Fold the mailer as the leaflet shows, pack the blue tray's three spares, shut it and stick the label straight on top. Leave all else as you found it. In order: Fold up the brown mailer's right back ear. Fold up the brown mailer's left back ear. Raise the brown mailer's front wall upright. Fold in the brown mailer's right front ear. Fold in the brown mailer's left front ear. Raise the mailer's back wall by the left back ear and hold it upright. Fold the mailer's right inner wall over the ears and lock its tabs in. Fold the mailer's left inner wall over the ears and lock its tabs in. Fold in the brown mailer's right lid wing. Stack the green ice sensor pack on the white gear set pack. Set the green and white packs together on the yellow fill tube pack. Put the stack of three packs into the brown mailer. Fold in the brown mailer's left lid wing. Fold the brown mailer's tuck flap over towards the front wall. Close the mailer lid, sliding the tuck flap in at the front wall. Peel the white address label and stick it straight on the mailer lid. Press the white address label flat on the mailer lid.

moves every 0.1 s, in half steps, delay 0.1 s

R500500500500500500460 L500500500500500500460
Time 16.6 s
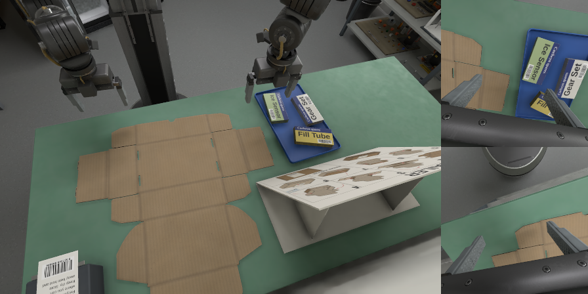C560 R421636359500600500598500522110e378605419 L539628365500600500598500522110e563534415

R496500468492500499460 L500502494498522499460
R491498421482500497460 L502504486496556499460
R487496393475488497460 L500504478496578499460
R487496389473468498460 L500506474494584498460
R487496398477442504460 L501506477495584496460
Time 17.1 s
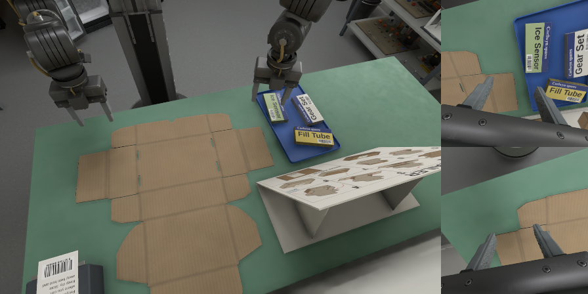C560 R419635343502599487596502528059e376604413 L539629362500600498598499479070e562534413

R489496409487418512460 L502504479496586494460e490484483
R491496421493406519463 L503504477494584493460e492480484
R491498427494404519500 L503506477494586493460
R489500435494404519500 L501506477497586492460
R491498442494404519500 L501504477497584492469
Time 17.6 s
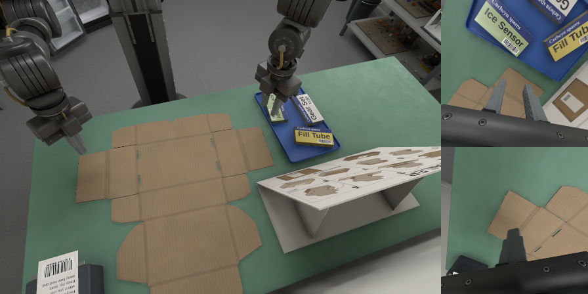C560 R416635320504598480547516587000e379598400 L539631356501600492553493416024e560530410

R492498451496404520500 L501504477495584491500
R495496459496404520500 L502504479496584490500
R496496466494404519500 L502506479496584490500e489488485
R496498473494406519500 L503506477496584488500e487484484
R497500481496406520500 L501504477496584488500e484484481
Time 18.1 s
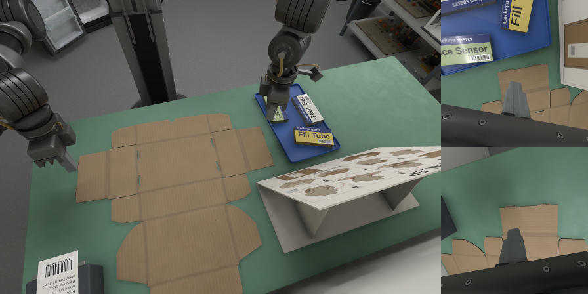C560 R414635308504598479458520588000e378589386 L540632350502599487477488404000e557528406

R498500488496406520500 L501504477497582486500e485492483
R498498495497406518500 L501504477497582486500e490504492
R500500500497406518500 L502506479497582486500e493510495
R500498500496406520500 L502506479496584483500e493506495
R500500500496406520500 L502506479496582483500e493506495
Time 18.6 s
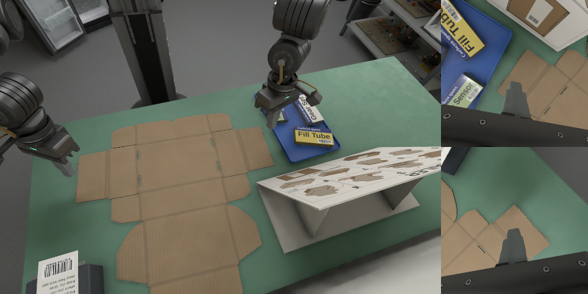C560 R414635306504598480402508521000e374581376 L540634343503598482415493448000e553527402

R498500499497430514500 L500504483499562487500e494510498
R500500500500468506500 L499500491499528493500e498506499
hold
hold
hold
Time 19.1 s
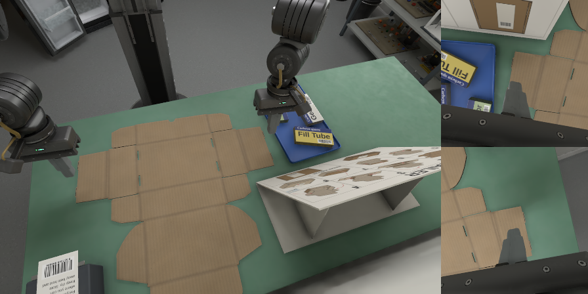C560 R414635306504598480402499479000e372577371 L540634340504598479402500482000e552528401

hold
Re494494493 L500500500
Re487482484
Re482472475
R500498500e481468473
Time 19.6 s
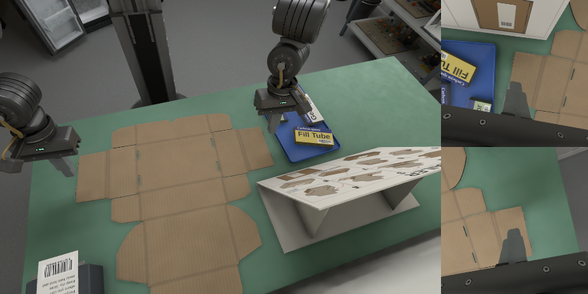C560 R414635306504598479402499480000e369573368 L540634340504598479402500482000e552528402

Re481466473
Re483464474
Re479454468
Re483458472
R501500503501500498500e483456472
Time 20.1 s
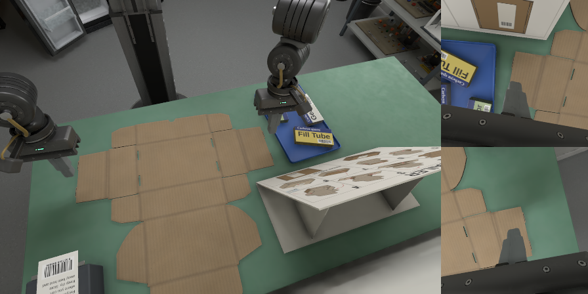C560 R414635306504598480402500480000e366565362 L540635341504598479402500482000e552528402

Re487456473
Re494460478
Re495460481
Re497460481
R500500500e501460481
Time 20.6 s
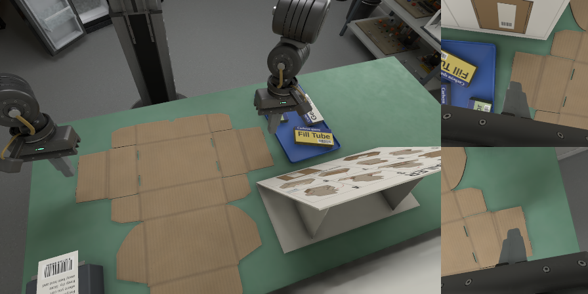C560 R414635306504598479402500480000e363556357 L540634341504598479402500482000e552528402

Re503460482
Re505456483
Re506458485
Re510460487
Re512460487
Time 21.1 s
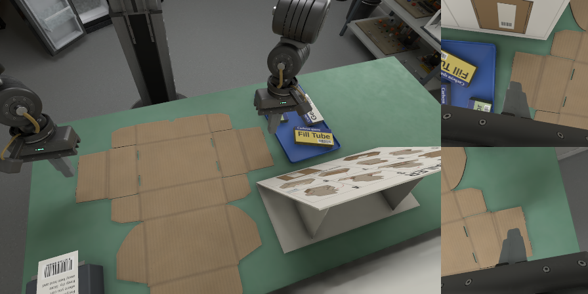C560 R414635306504598479402500480000e364545352 L540634341504598479402500482000e552528402

Re513458488
Re517458490
Re516468493
hold
R499500502
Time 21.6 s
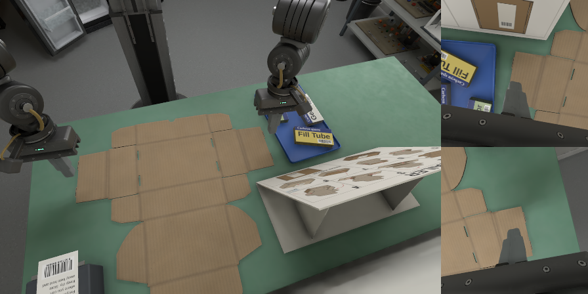C560 R414634306504598480402500480000e368534350 L541634341504598479402500482000e552528401

hold
hold
hold
hold
Re501500498 Le502500501
Re499500497 L500498500e504502501
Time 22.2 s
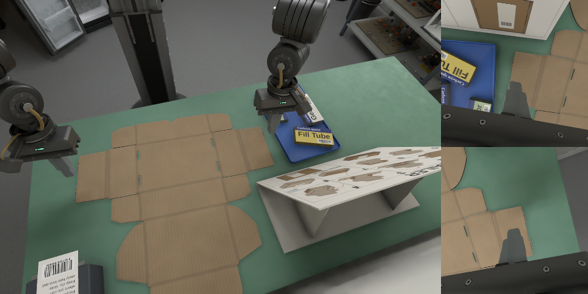C560 R414635306504598480402500480000e368534350 L540635341504598479402500482000e552528401

R500498500e497504497 Le506504502
Re494506498 Le506506502
Re493508497 Le506506502
Re493508495 Le507508503
Re493508495 Le509510506
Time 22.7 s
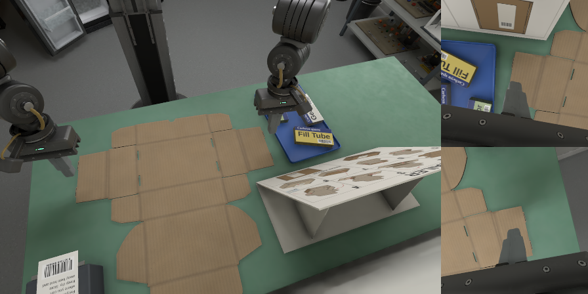C560 R414635306504598479402500480000e366536349 L540635341504598479402500482000e554530402

Re493510497 L500496500e509510506
Re493510497 Le507510505
R499498502e493510497 Le507510503
Re493512497 Le507512503
Re493510497 Le507512505
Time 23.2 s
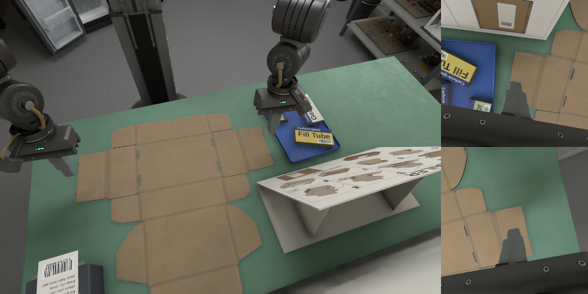C560 R414634306504598479402500480000e364538348 L540634341504598479402500482000e556532403

Re495512496 Le507514505
Re494514498 Le506516507
Re494516498 Le506514507
Re496516499 Le502514505
Re496516500 Le502518505
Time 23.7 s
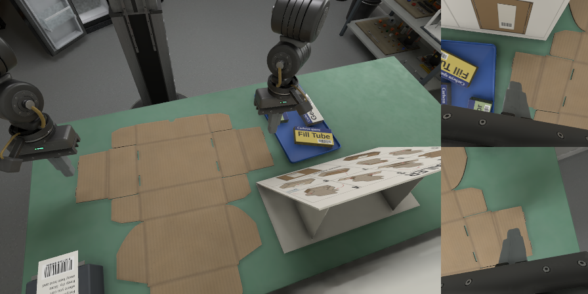C560 R414634306504598479402500480000e362541348 L540634341504598479402500482000e557536405

Re496516500 Le503516508
Re496516500 Le502518505
Re497514501 Le502518505
Re499514502 L500500500e502516505
R500502500e499516502 Le500516504
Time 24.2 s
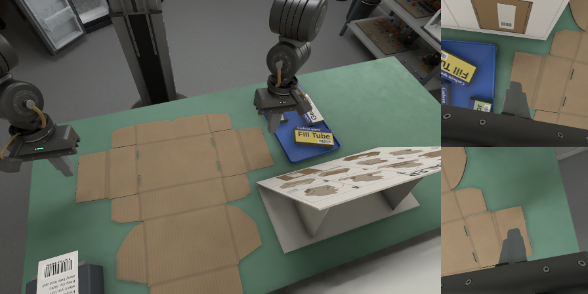C560 R414634306504598479402500480000e361546348 L540634341504598479402500482000e558541407

Re499514502 L500500500e500514504
Re499512502 Le500514504
hold
Re500508500 Le499508502
L500502500
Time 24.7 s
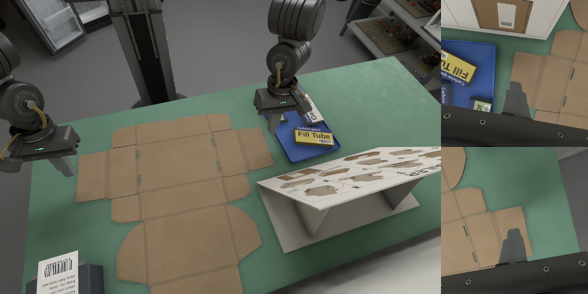C560 R414634306504598480402500480000e360549348 L540634341504598479402500482000e558544408

Re502506501 Le500508500
hold
L500500500
hold
hold
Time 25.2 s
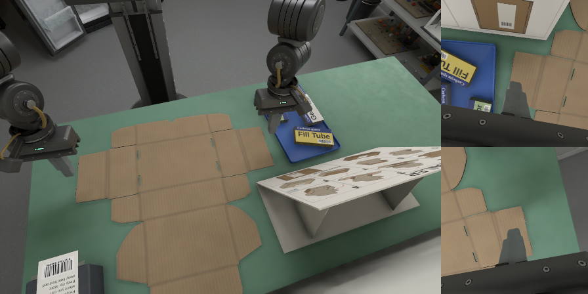C560 R414634306504598480402500480000e360549348 L540634341504598479402500482000e558545408

hold
B503500501
B513500504
B528500508
B538500511
B539500512
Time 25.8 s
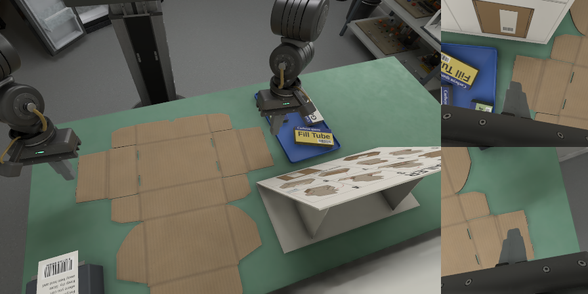C560 R416633302505598479402500479000e362550342 L543633338505598479402500481000e560545404

B530500510
B515500505
hold
hold
hold
